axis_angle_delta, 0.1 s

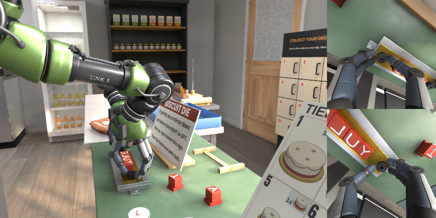R 330 -24 44, 1 0 -100, 90 -43 1, 26, tips 0 -22 145, 12 21 147, -12 21 147. L 298 152 44, -2 1 -100, 62 -78 -2, 26, tips 0 22 145, 12 -21 147, -12 -22 147. Base. Camera 344 -605 328, 12 97 -21, 99 -12 -2

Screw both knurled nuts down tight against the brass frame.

right position: -0.1 -0.1 0.1; rotation: -0.02 0.03 1.00 21.8; gripper: 2.6; index: 0.0 0.0 0.0; middle: 0.0 -0.1 0.0
left position: 0.1 0.0 0.1; rotation: -0.01 -0.05 1.00 21.6; gripper: 2.6; thumb: 0.0 0.1 0.0; index: 0.0 0.0 0.0; middle: 0.0 0.0 0.0
base: 0.0 0.0 0.0
